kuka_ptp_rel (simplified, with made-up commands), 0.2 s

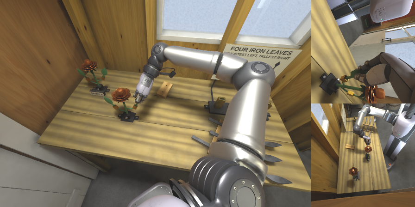R joints 116 63 61 97 -32 -77 -122, 442 -155 1021, 25 35 -90, -73 69 6, 0, tips 13 32 104, 21 42 106, 5 43 105, -9 36 46. Torso joints 778. Base. Head -31 53. Camera 115 -40 1443, 52 -31 -80, -51 -86 0

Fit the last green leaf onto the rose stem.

PTP_REL {A1 -0.84, A2 -0.03, A3 0.18, A4 -0.73, A5 0.90, A6 -0.18, A7 -1.60}
